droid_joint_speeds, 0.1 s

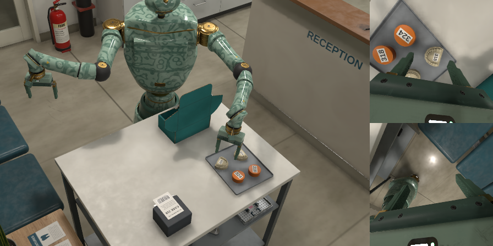R joints 94 0 73 91 45 136 39, 430 -547 188, 0 0 -100, 0 -100 0, 110. L joints 93 34 -83 52 111 -89 17, 689 313 93, 22 -11 -97, -44 -90 0, 81. Torso joints 263. Base. Camera 1922 21 1466, -72 5 -69, 2 100 5

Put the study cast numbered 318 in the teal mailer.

[0.00, 0.00, 0.00, -0.01, 0.00, 0.00, 0.01, 0.00, -0.12, -0.09, 0.00, -0.10, -0.10, 0.15, -0.07, 0.26, 0.000, 0.000, 0.000, 0.00]
